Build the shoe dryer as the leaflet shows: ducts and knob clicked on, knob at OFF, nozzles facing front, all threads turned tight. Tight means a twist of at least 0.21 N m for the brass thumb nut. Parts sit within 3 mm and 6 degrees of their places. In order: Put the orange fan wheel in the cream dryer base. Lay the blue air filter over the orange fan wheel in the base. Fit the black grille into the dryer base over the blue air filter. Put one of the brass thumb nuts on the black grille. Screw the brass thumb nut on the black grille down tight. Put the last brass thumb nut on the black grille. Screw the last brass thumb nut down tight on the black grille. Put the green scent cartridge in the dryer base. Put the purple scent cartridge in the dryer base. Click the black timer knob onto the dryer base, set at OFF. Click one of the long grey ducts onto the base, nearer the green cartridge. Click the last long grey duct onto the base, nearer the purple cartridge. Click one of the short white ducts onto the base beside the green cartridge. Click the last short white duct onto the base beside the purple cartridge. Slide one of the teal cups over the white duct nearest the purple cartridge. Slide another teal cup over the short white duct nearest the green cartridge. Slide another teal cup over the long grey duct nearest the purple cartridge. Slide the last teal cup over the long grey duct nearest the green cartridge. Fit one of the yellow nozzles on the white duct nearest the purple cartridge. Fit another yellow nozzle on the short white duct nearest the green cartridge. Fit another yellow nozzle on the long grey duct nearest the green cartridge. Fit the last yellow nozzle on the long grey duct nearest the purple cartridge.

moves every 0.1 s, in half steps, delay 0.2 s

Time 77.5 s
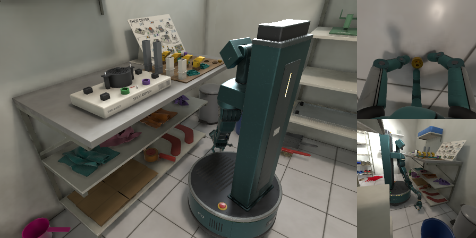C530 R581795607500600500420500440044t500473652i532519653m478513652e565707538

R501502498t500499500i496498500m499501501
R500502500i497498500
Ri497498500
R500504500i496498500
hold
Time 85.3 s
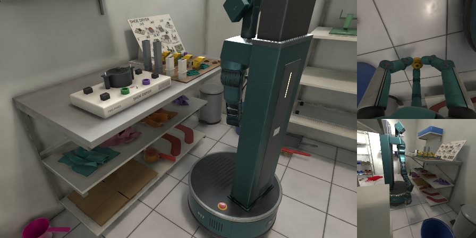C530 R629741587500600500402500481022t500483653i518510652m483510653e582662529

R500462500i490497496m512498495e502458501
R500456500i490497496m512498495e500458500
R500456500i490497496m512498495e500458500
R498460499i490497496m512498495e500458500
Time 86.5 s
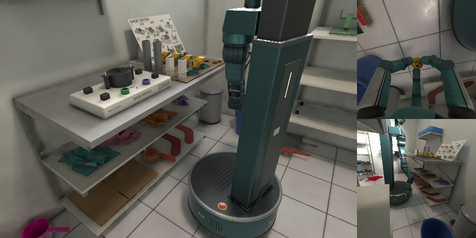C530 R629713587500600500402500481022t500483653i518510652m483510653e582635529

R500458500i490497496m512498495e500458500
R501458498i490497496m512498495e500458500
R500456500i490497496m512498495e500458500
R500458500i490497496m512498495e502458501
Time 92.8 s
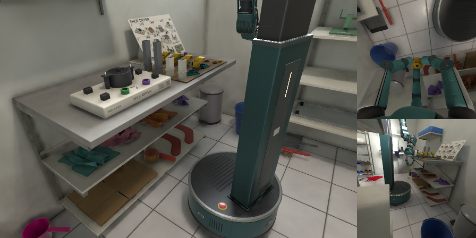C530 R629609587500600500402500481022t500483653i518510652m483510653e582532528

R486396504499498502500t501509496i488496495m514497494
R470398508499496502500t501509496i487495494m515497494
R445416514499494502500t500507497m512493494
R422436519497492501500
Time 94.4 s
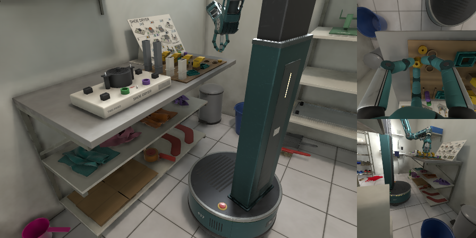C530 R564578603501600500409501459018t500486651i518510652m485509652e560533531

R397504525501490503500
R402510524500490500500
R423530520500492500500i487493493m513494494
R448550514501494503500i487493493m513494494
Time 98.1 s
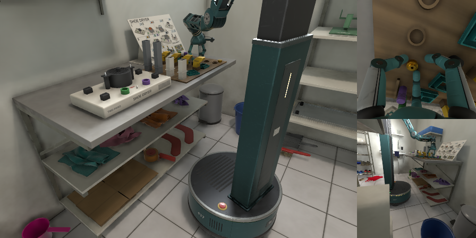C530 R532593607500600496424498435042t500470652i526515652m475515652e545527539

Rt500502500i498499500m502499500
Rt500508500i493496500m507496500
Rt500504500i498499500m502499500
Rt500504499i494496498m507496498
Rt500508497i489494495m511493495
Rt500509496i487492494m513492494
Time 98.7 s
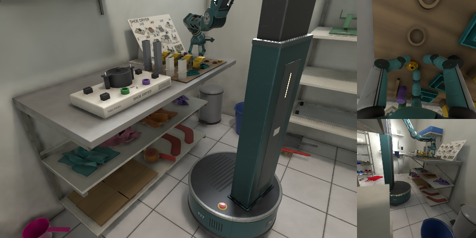C530 R532593608500600496424498435033t500476652i522513653m478513652e545527539

Rt500509497i491495496m510494496
hold
Ri499499500
hold
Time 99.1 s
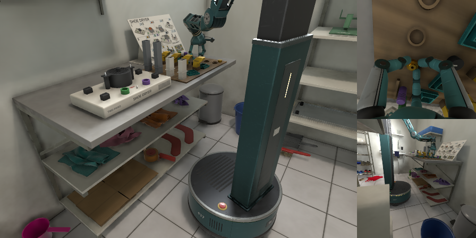C530 R532593607500600496424498435021t500477651i511506648m482510651e545527539

hold
R500494500
R500488500
R500484500
R500484500
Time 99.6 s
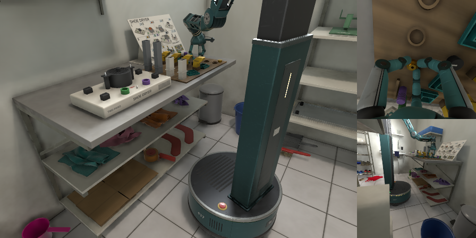C530 R532593607500600496424498435019t500478652i509505647m482511651e545527539

R500488500
hold
hold
hold
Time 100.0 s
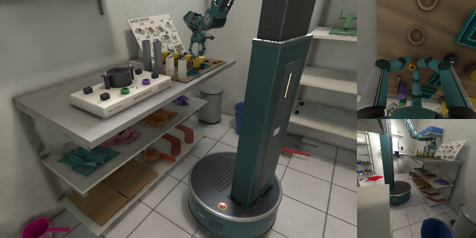C530 R532590608500600496424498435019t500478652i509505647m482511651e545527538

R499498502508520507500
R497498501517542515500
R497498501518550520500
R499496502516550521500
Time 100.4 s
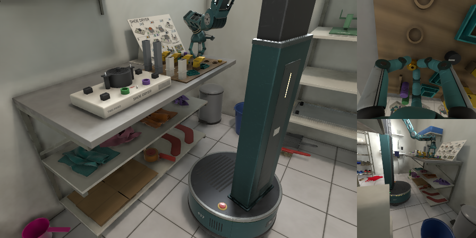C530 R532590608498600498420498440019t500478652i509505647m482511651e546527538

R499496502512548523500
R498496503511548525500
R498498503510548527500
R498496503510548527500m509493495
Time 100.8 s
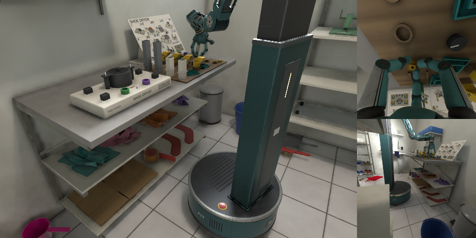C530 R531589608483597515404487476019t500478652i509505647m482511651e548529535

R498496503508546530500m509493495
R498498503507546532500m509493495
R500498504506544534500m509493496
R500498504503544534500m509493496
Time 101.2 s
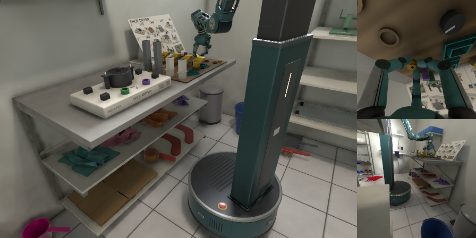C530 R530588610471591530406467509019t500478652i509505647m482510651e551531532

R501498505502542536500m509493496
R501498505501540538500m509493496
R500498504500538539500t500509496m509493495
R501498505499538541500m509493495
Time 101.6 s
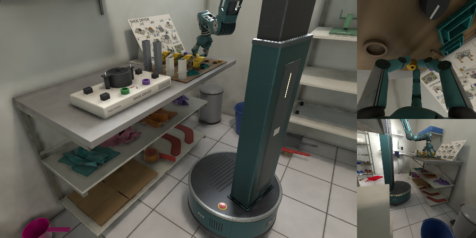C530 R529588611461581544425444536019t500478652i509505647m482510652e555533529

R501500505498536543500m509493495
R502500504495534544500m509493495
R502502504494534545500m509493495
R504502505494532545500m509493495
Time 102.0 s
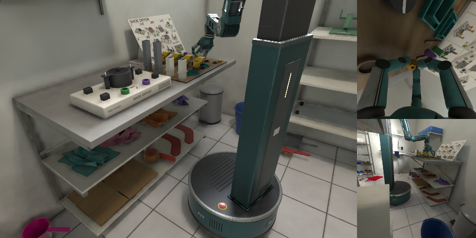C530 R529587613451568555458426553019t500478652i509505647m482510651e560535525

R504502505493528547500m509493496
R504504505492526549500m508493496
R504504505491526551500m508493496
R504504505491524551500m509492495
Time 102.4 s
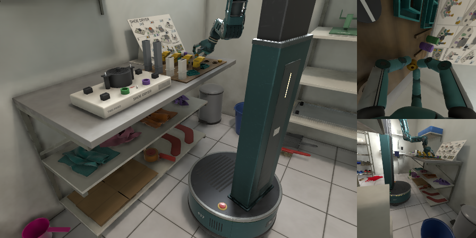C530 R530587614444553564498422562019t500478652i509505647m482511652e563536523

R504506505490520550500m509492495
R504506505489518551500m509492495
R504506505489516551500m509492495
R507506504490514550500m509492495
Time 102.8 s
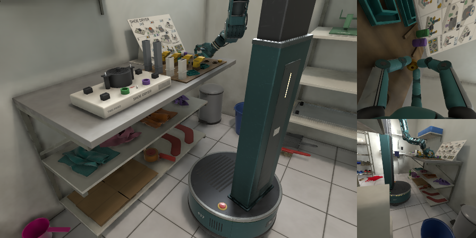C530 R530588615439536571537434565019t500478651i509505647m482511652e566536523

R505502503493508531500m509492495
R502500501498502511500m509492495
Rm509492495
Rm509492495
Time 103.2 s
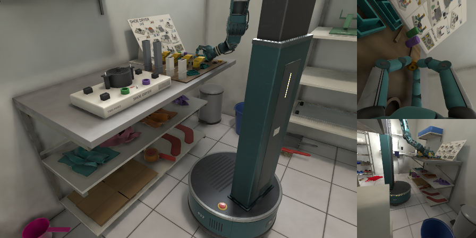C530 R532589616437523574559451565019t500478651i509505647m482511652e569534528

R498500499500500500500m509492495
R500506500m509492495
R500510500m509492495
R500510500m509492495
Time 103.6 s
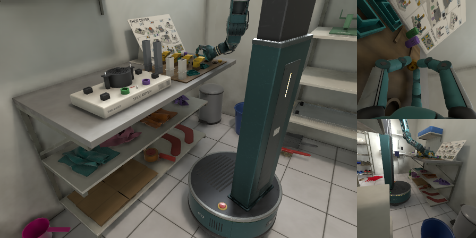C530 R531588616437523574559451565019t500478651i509505647m482511652e570534528

R500508500m509492495
Rm509492495
Rt500508497m509492495
Rm508492495
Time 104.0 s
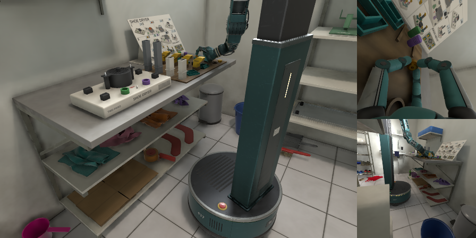C530 R531591616437522574559451565019t500478651i509505647m482511652e570533530

Rm508492495
Rt500506498m506494497
Rt500502499m502498499
Rt500499500m499500500
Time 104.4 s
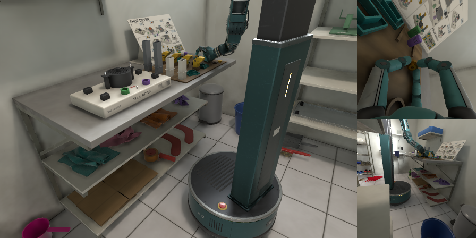C530 R531591616437523574559451565019t500478652i509505647m482511651e570533530

Ri501501500m499501500
Rt500498500i502501500m498501500
Rt500498500i503502501m498501500
Rt500495500i507504502m496502500
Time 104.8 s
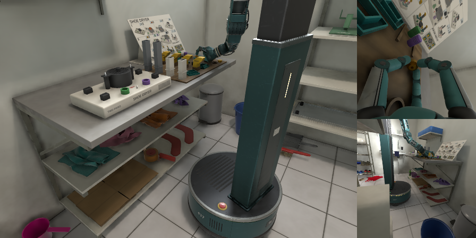C530 R531590616437523574559451565022t500476652i509505647m480512652e570533530

Rt500494500i511506503m495503500
Rt500493500i511506504m494503501
Ri508505503m494503501
Rt500496500i505503502
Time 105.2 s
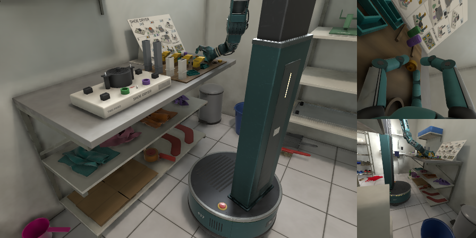C530 R531590616437523574559451565034t500471652i518510649m477513651e570533530

Rt500499500i503502501m497502501
Rt500502500i499499500m502499500
Rt500506499i493496498m507496498
Rt500509497i488493495m511494495
R500500500t500508497i491495496m509495496
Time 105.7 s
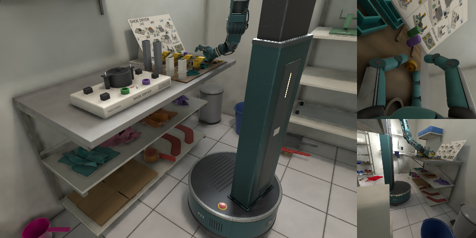C530 R531590616437523574559451565041t500469652i524514652m476514652e570533530

Rt500497502i507504503m493504503
Rt500495503i511506504m490506504
Rt500495503m490506504
Rt500496501m495503501
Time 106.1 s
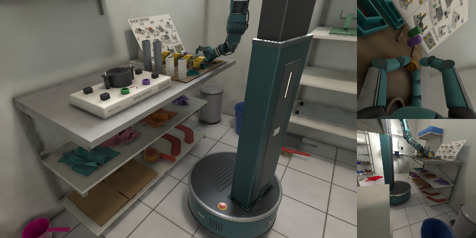C530 R531590616437523574559452565027t500474651i516509649m481511650e570534529

Rt500499500m496502501
R498500499498502499500t500501499
R496496500487508490500
R494492499476512481500
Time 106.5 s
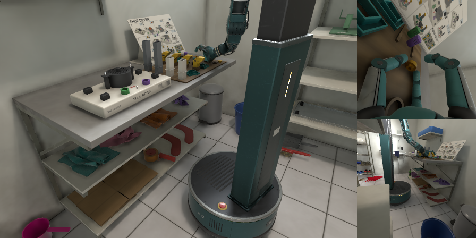C530 R531590616437523574559451565043t500469653i525514652m475514653e570534529

R494492499469512477500m499500500
R496494500466508475500m501499499
R499496502466504475500m502499499
R501498503466502475500
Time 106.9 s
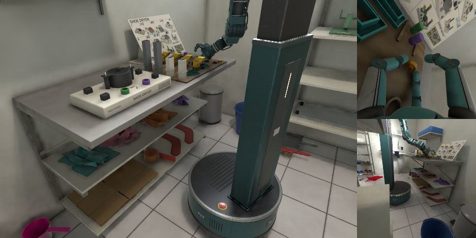C530 R531589616446541574558454568044t500470652i525515652m473516653e567536523

R501500503464502474500
R499502502464500474500
R498502499466500475500
R502502497465500477500
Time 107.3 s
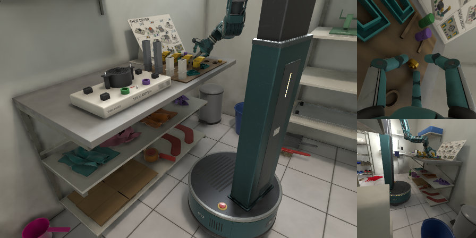C530 R531590616458567561552463577042t500470652i525515652m474515652e565534529

R502502497463500476500
R502502497466500475500
R503504495473500479500
R505502491482500487500
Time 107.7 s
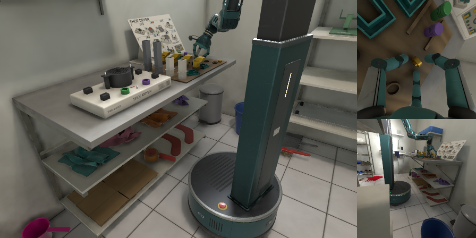C530 R532591615472587540546476585042t500470652i525515652m474515652e561527541

R509500489491500495500
R509498489
R509500489
R505500491
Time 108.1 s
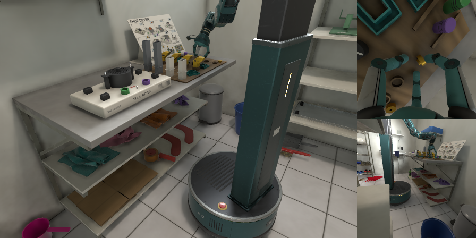C530 R533592613481594527544483588042t500470652i525515652m474515652e559523548

R503500495
R501500498
hold
hold
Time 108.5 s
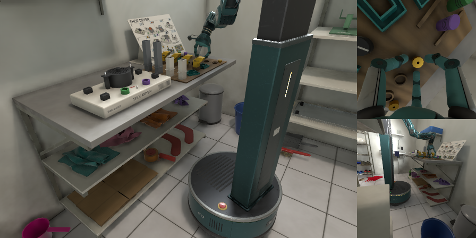C530 R534591611481594527544483588042t500470652i525515652m474515652e560524546

R499478502503494499500t500502499i498499499m502499499
R494458506507486500500t500505499i493496498m507496498
R486456515520466498500t500501500i498499500m502499500
R481466521530446497500t500504499i495497499m505497499
